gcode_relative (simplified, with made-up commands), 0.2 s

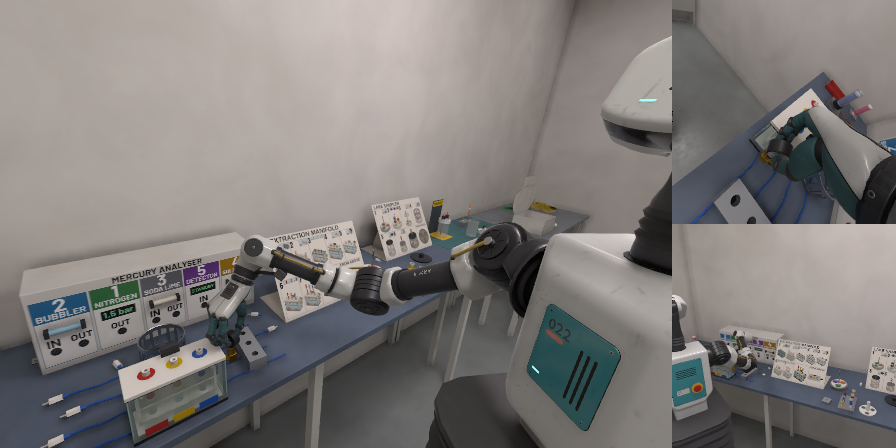R 509 -447 147, 1 0 -100, 65 76 1, 25, tips 15 27 124, 24 62 125, 6 72 124, -10 40 66, -21 39 60. Base. Camera 398 223 685, -19 -93 -33, -98 17 7

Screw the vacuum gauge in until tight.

G91 G1 X0.6 Y-0.4 Z0.1 A-0.3 B0.2 C3.2 S22.5
M100 (thumb) 0.1 2.5 0.0
M100 (index) 0.0 -3.0 0.1
